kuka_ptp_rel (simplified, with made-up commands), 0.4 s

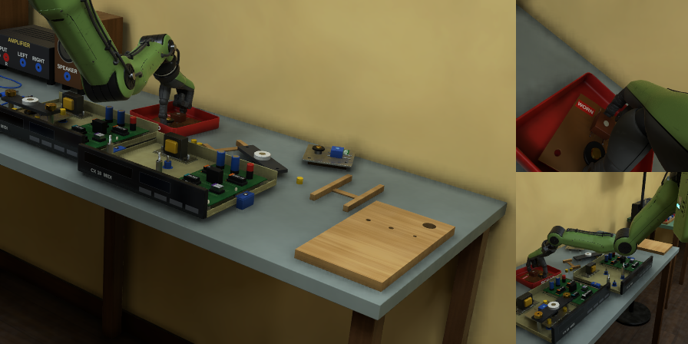R joints 28 15 67 -61 22, 637 -322 10, 0 0 -100, 91 -42 0, 46, tips 14 5 124, 16 88 126, 6 45 63, -10 43 56. Torso joints 749. Base. Camera -1375 -690 682, 93 7 -37, 10 -99 8

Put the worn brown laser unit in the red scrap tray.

PTP_REL {A1 -0.02, A2 0.00, A3 0.06, A4 -0.03, A5 0.00}
GRIP(56.0)
SET_thumb({thumb_x -0.4, thumb_y -12.3, thumb_z 0.0})
SET_index({index_x -0.3, index_y 14.2, index_z -0.1})
SET_middle({middle_x 0.0, middle_y -1.1, middle_z 6.0})
SET_ring({ring_x 0.0, ring_y -2.1, ring_z 6.0})
